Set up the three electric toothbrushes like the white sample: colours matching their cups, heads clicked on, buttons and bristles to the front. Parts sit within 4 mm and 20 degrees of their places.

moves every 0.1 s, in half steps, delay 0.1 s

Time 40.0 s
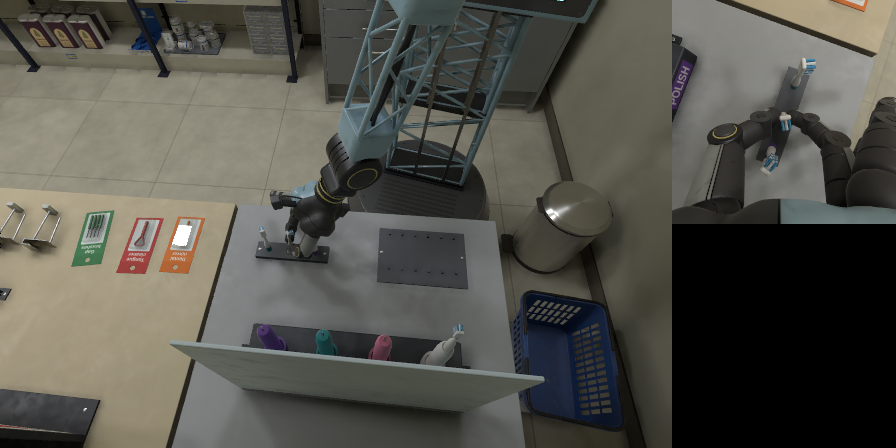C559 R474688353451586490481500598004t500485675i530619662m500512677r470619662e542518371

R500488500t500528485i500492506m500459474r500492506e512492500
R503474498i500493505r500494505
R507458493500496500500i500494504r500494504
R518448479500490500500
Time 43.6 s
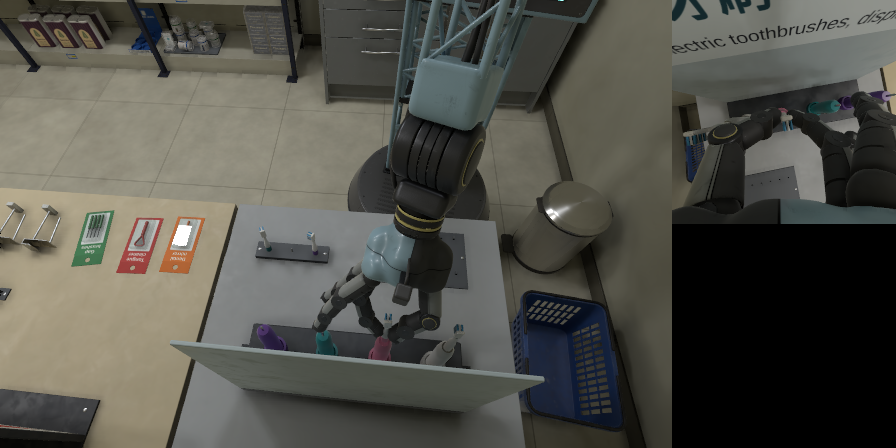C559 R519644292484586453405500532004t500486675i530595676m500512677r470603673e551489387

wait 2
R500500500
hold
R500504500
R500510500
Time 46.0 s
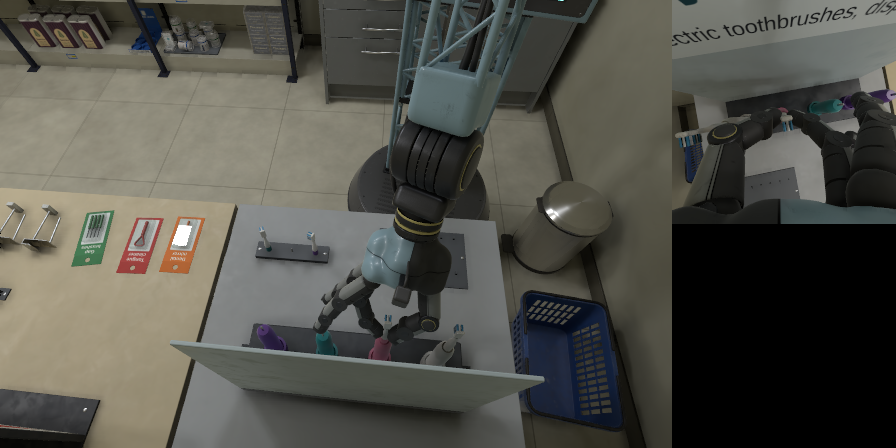C559 R520646292484586453405500532004t500486674i530595676m500513677r470603673e551490386

Rt500521490i500499500m500467483r500504498
Rt500507497i500499500m500488495r500501499
Rt500499500i500501500m500499500r500499500
Ri500501500m500500499r500499501
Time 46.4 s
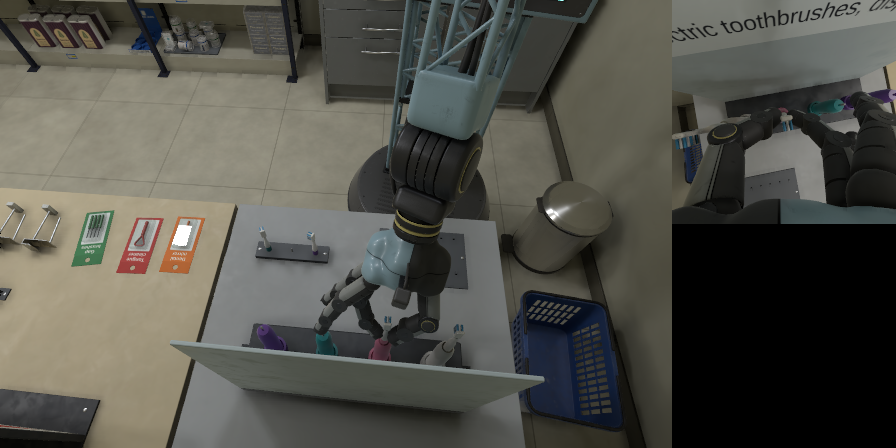C559 R520647292484586453405500532004t500486675i530595676m500513677r470604673e550491386

Rt500500499m500500499r500496502
Rt500500499m500500499
Rt500497500i500503498m500502500r500501500
Rt500492500i500512494m500507500r500509495
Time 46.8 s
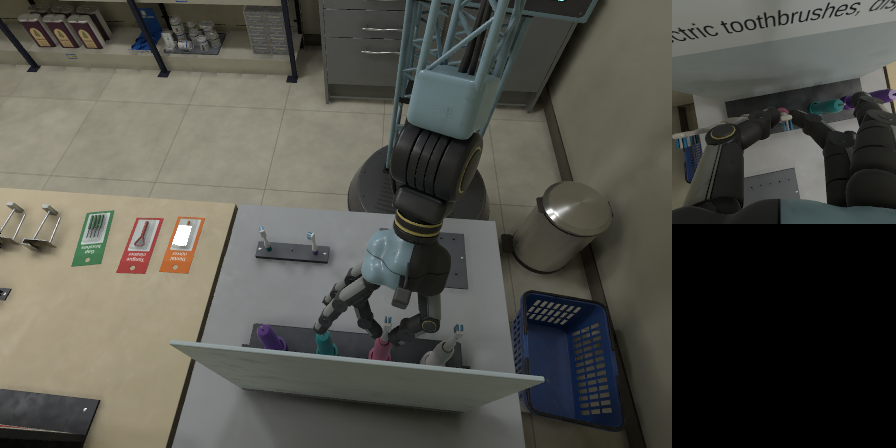C559 R520647292484586453405500532009t500483675i530596676m500515677r470601674e550491386

Rt500490501i500517490m500510501r500516489
Ri500516490m500507501r500511492
Rt500496501i500514490r500513490
Ri500513490r500513490
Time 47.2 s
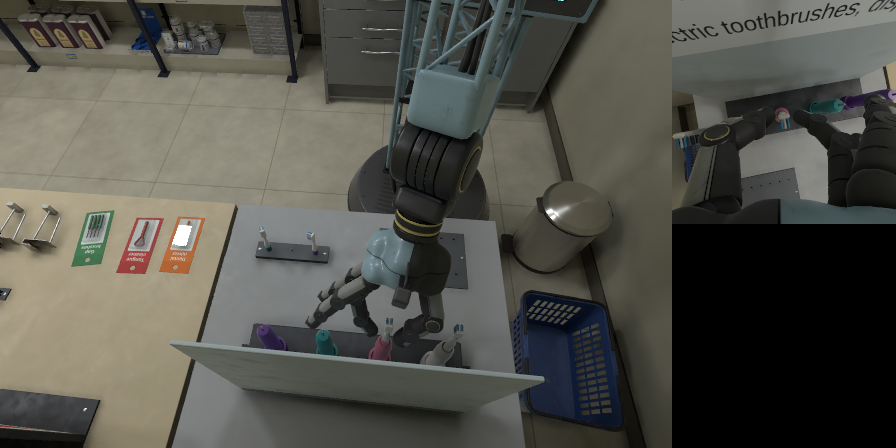C559 R520647292484586452405500532025t500475675i530611668m500523678r470610669e550491386

R502496506r500511491
R503490512i500506495r500505496
R504480526500502500500r500505496
R506470539500504500500
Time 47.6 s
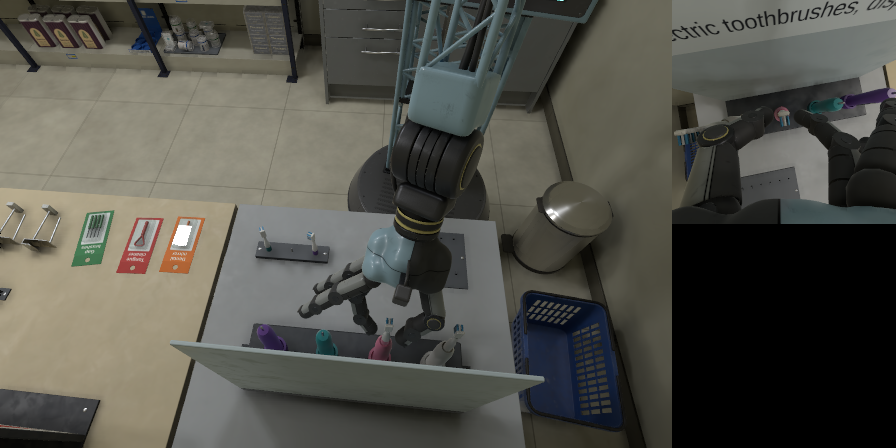C559 R520646293484586452405500532027t500473676i530623658m500524678r470620661e550490387

R496472554500506500500t500501500
R479484565502506499500
R456504573502508499500
R439520576502508499500
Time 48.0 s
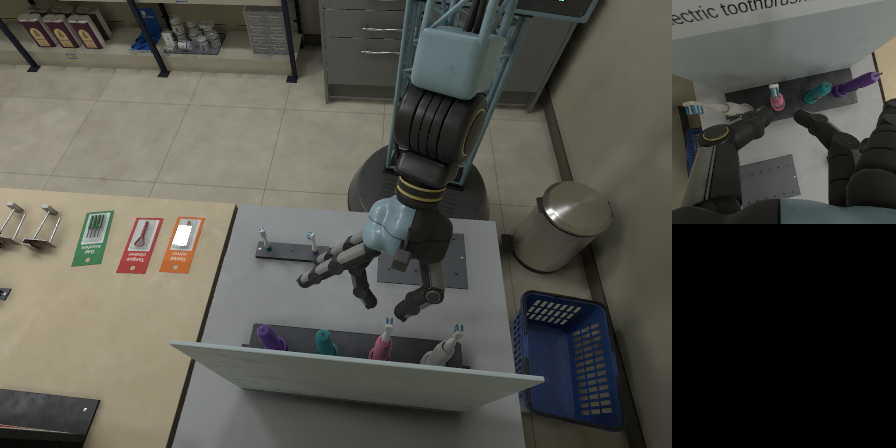C559 R519641303482586453407500536027t500474676i530625657m500524678r470623659e550483393

R429530578499508498500e424504529
R424534581499510498500e419508530
R425534583500510500500e419510532
R425532583500510500500e418512535
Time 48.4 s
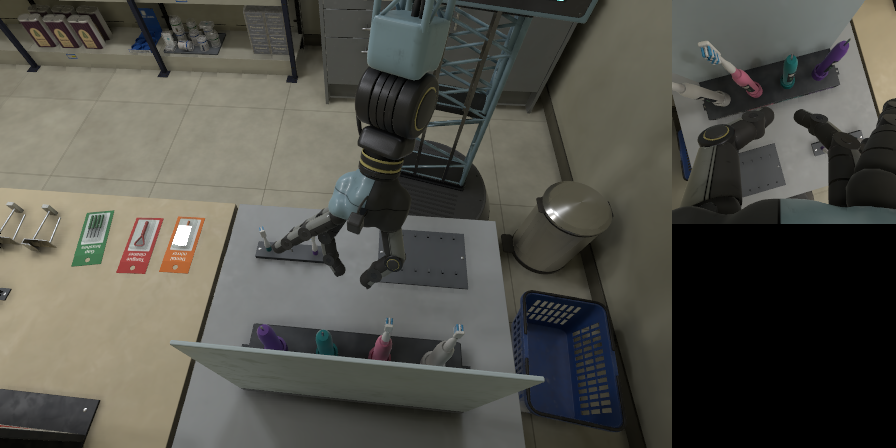C559 R506646318480586454409501541026t500474676i530625657m500524678r470623659e537483399

R425532580500508500500
R425534580502508499500
R424534581502508499500
R425534583499510498500
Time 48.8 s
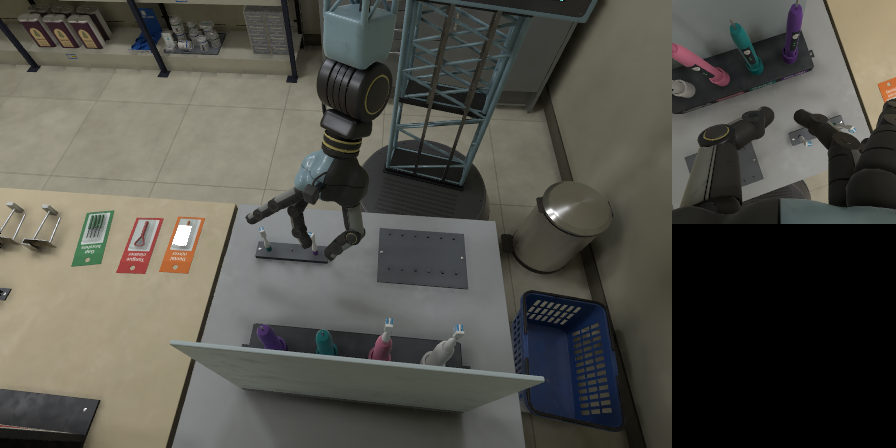C559 R492652332477586455411500546026t500474676i530625657m500524678r470623659e521485406

R425534583499510498500
R425534580500508500500
R429534575500508500500
R437538566500510500500
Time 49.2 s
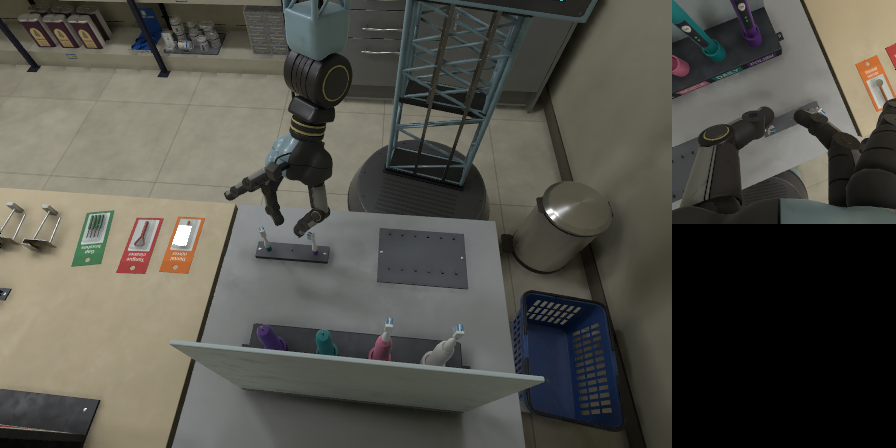C559 R475659351475587457415501552026t500474676i530625657m500524678r470623659e505490416

R450536548500512500500
R470530524500510500500
R488518507
R496508500
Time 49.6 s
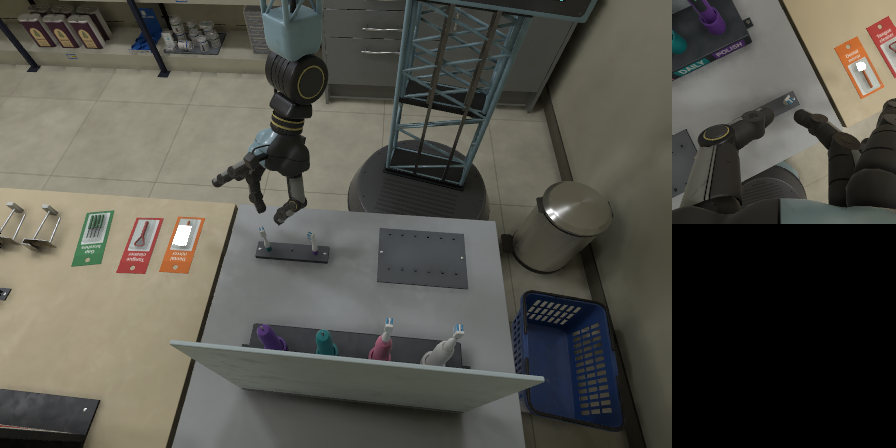C559 R465666361472587459418501558026t500474676i530625657m500524678r470623659e495496421

R498502501
hold
hold
R498510497
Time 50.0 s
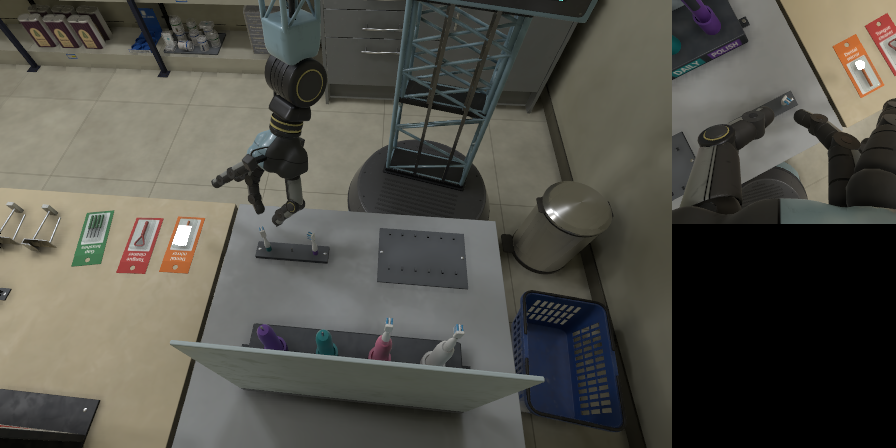C559 R464667361472587459419501559026t500474676i530625657m500524678r470623659e494497421

R496524493
R491544486
R488554484e484550470
R487560482e481556467
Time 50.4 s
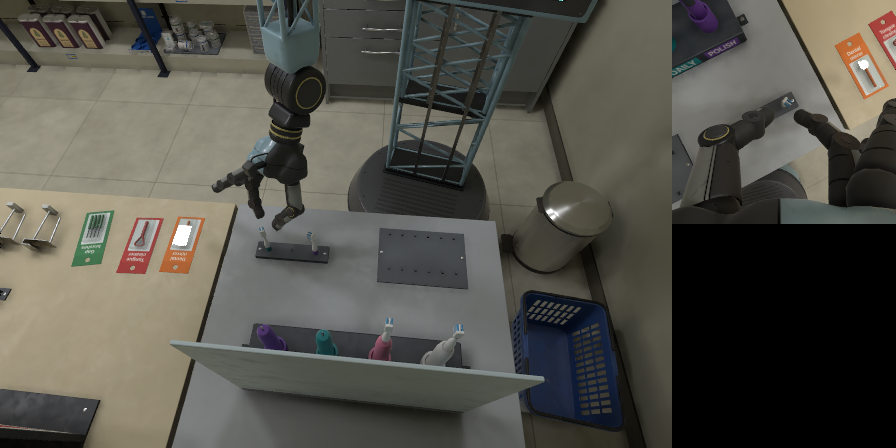C559 R463672360472587459419501558026t500474676i530625657m500524678r470623659e493501419

R489558483e482556471
R490550485
R491540489
R496526493
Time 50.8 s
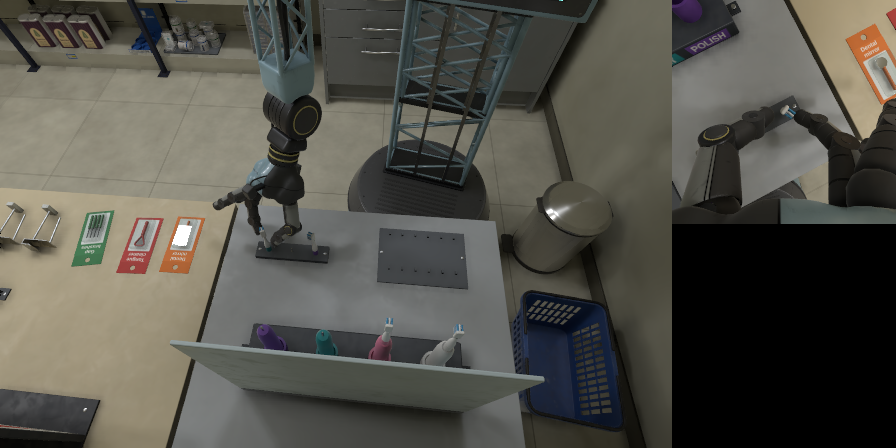C559 R461683356472587459419501558026t500474676i530625657m500524678r470623659e489512413

R498516497t500502500m500499500
R499508498t500505500m500496500
Rt500505500
Rt500505500m500495500
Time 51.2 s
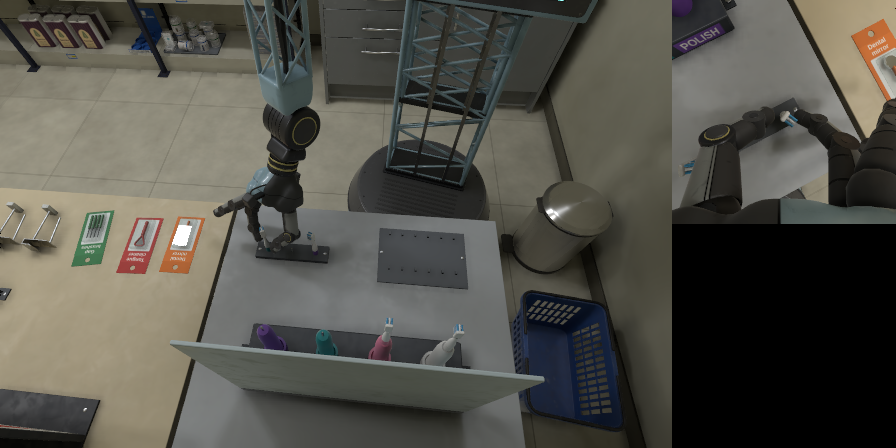C559 R460687355472587459419501559024t500476676i530625657m500523678r470623659e487516412

R500500500t500505500m500495500
Rt500505500
Rt500505500m500495500
Rt500505500m500495500
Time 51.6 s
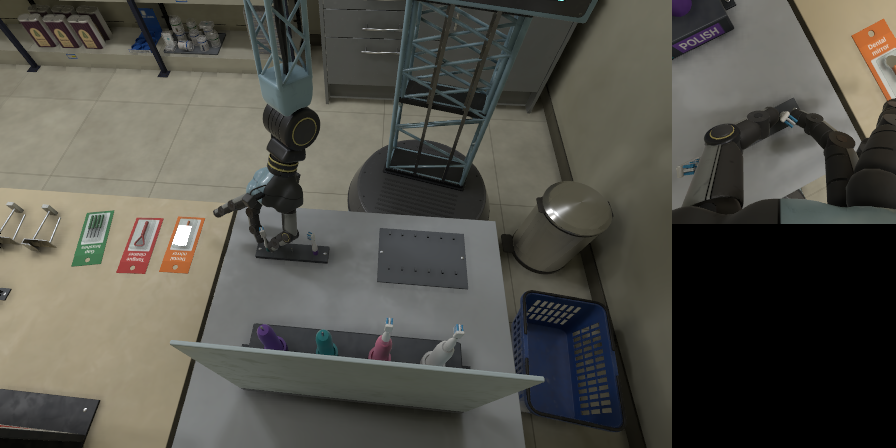C559 R460688355472587459419501559012t500482676i530625657m500517678r470623659e487516412

Rt500502500m500495500
Rt500510495i500498502m500484493r500500499
Rt500521489i500494505m500469482r500497502
Rt500530483i500493506m500458472r500494505
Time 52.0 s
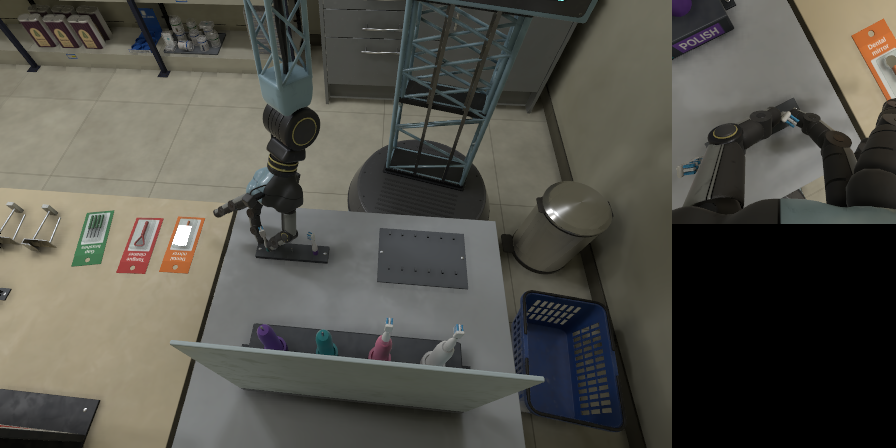C559 R460688355472587459419501559006t500485676i530624658m500514678r470621660e487516412

R500496500t500528484i500492506r500493505
R500488500t500528485i500492506m500458474r500495504
R503474498i500492506r500496503
R506460494500502500500i500492505
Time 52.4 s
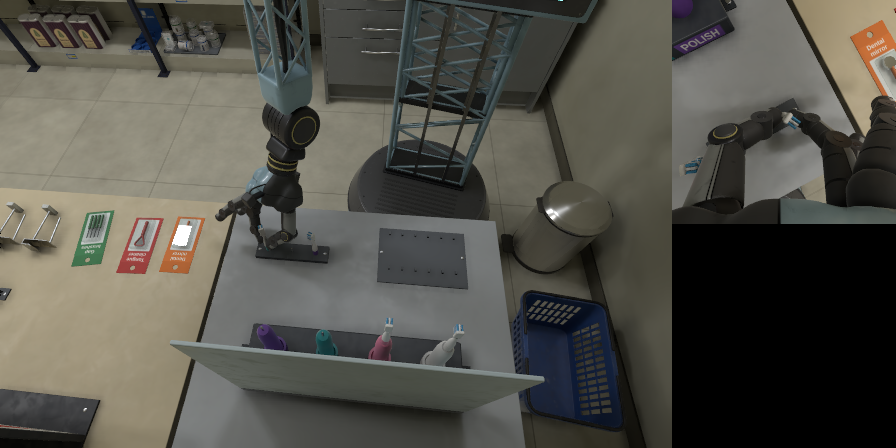C559 R460686355471587459419501559004t500486675i530614665m500513677r470609669e488515412

R513450480500504500500i500492505r500499500
R522444460500508500500i500492505
R535442443500512500500i500492505r500499500
R543442430500514500500i500492504r500495503
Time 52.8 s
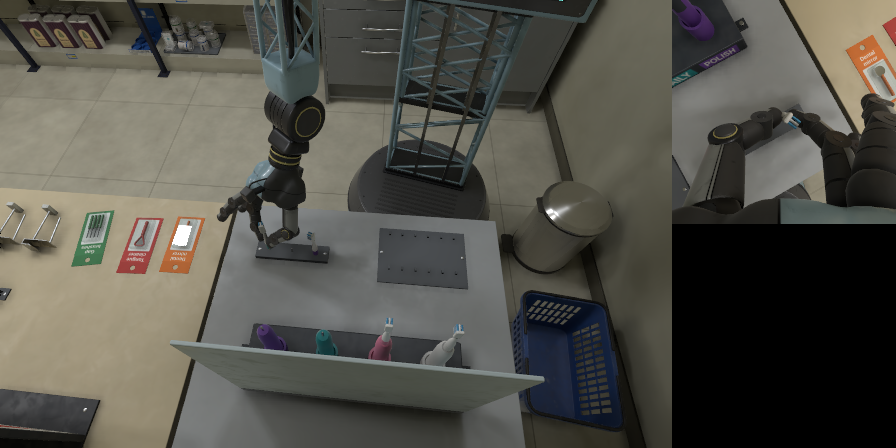C559 R463676350470587460421502562004t500486675i530605672m500513677r470608670e494507410

R547446425501514502500i500495502r500493504
R544448427501514502500i500497501r500493504
R543450430501514502500i500496502m500458473
R539454438500512500500r500497501
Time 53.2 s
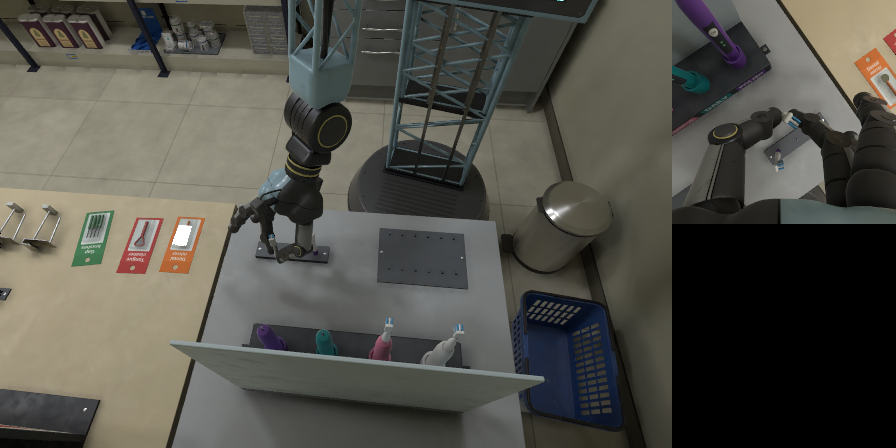C559 R472666336466587463428501569004t500486675i530598675m500513677r470601674e514499399

R538456441500512500500
R533460444501512502500r500497501
R533460444501510502500r500496502
R532464449501510502500
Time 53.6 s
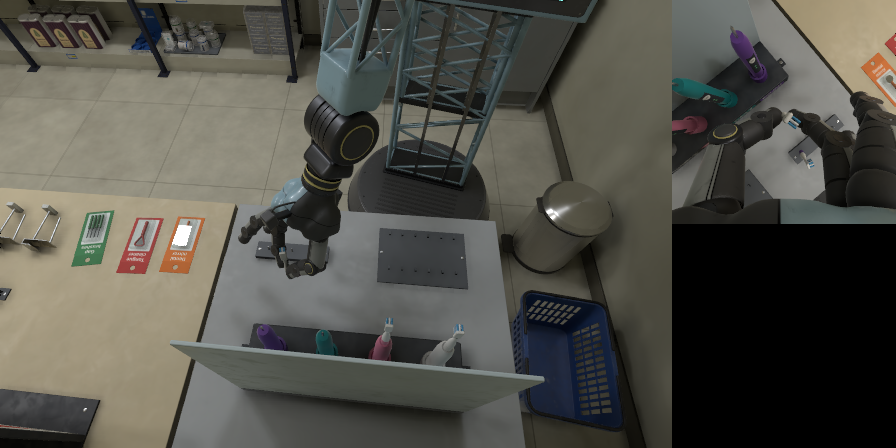C559 R479657324463587466434501575004t500486675i530595677m500513677r470598675e534494389

R530464453500510500500
R530466453501510502500
R530464450499510503500
R531466452499510503500
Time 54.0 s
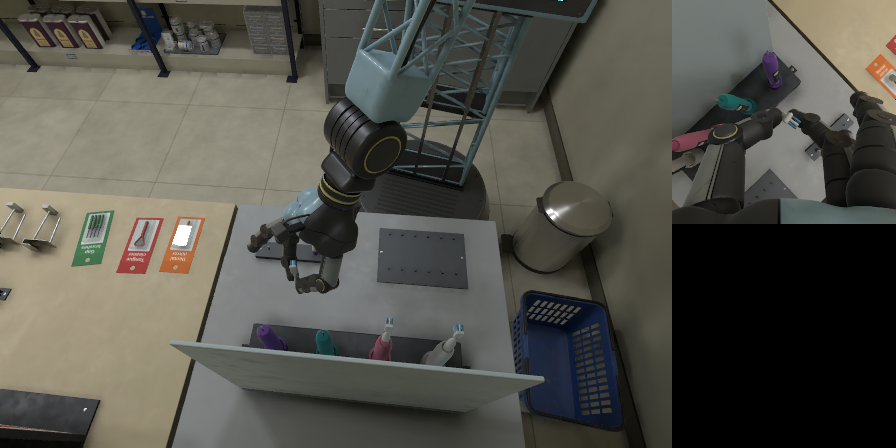C559 R485650315461587469439501579004t500486675i530595677m500513677r470595677e555494382

R530464450500510500500e611522473
R533462444500512500500e609528474
R536460437501512502500e602532478
R531468436501512502500e589540477
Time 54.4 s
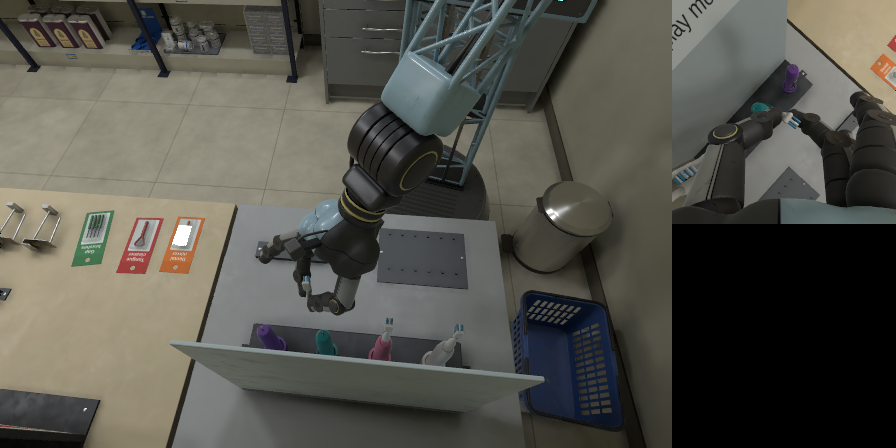C559 R492643304459587471445502583004t500486675i530595677m500513677r470595677e576498377

R520482442501512502500e571548474
R508496457e544542477
R503504475499504503500e521530484
R498504489498502501500e507514493
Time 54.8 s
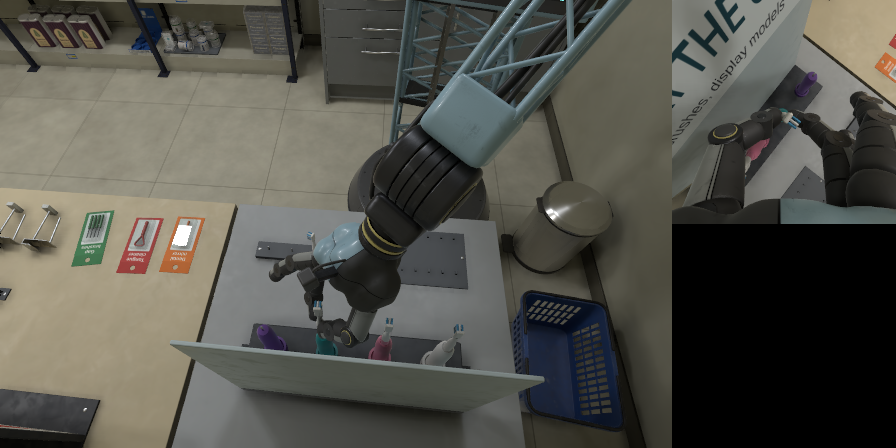C559 R495640294457587475450501587004t500486675i530595677m500513677r470595677e591506372

Re501504497
hold
hold
hold
hold
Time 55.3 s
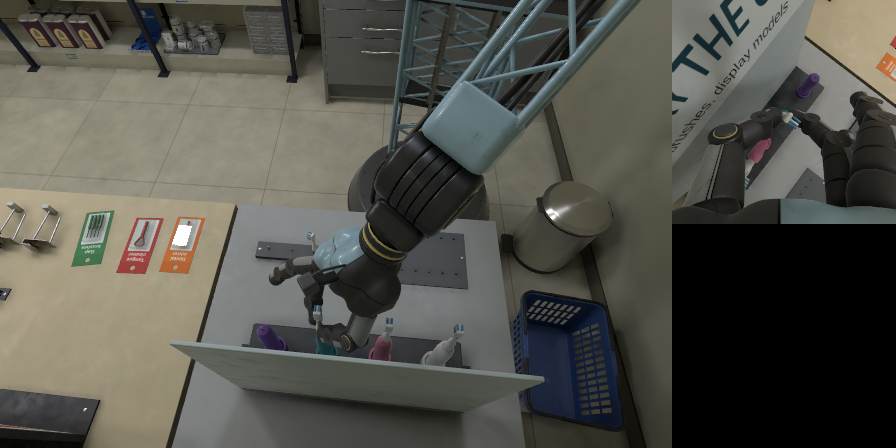C559 R495640293456586474451501587004t500486675i530595677m500513677r470595677e592507371

R499502503
R500506504503500501500
R500510504506500501500
R502512503
R501508502503500501500
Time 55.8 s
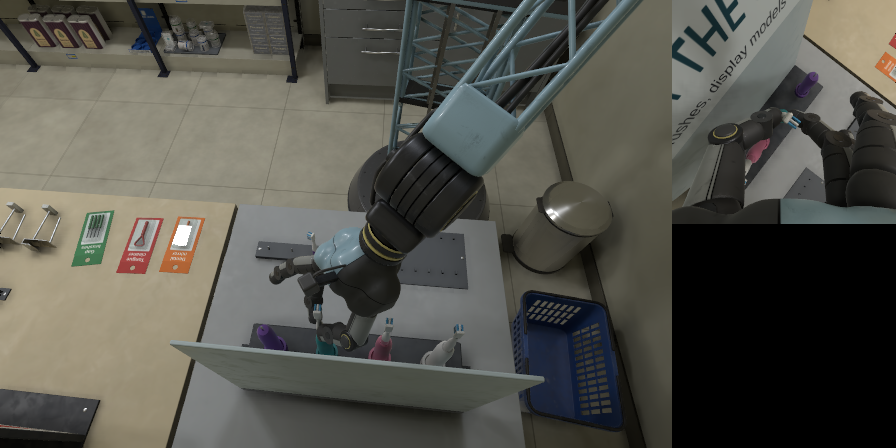C559 R495641293456587475451500587004t500486675i530595677m500513677r470595677e592509370

R501506502
R500508500
R502514499
R500512500
